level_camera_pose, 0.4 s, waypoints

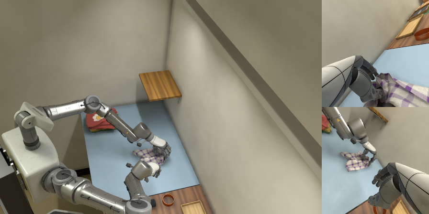R 47 1467 996, 0 100 0, 58 0 82, 35, tips 14 25 134, 24 76 135, 7 76 135, -12 77 131. L 129 1589 1249, 24 97 -6, -94 25 25, 36, tips 14 -25 134, 25 -77 135, 6 -76 135, -11 -77 131. Base. Camera 2435, 5 68 73, 100 -7 0
R512867499500600500558500582035t500500500i500500500m500500500r500500500 L532897562524597494406525525036t500500500i500500500m500500500r500500500 B500500500

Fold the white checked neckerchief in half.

Rt500501500 L532897562524597494406525525042t499503500i500498500m500497500r500498501
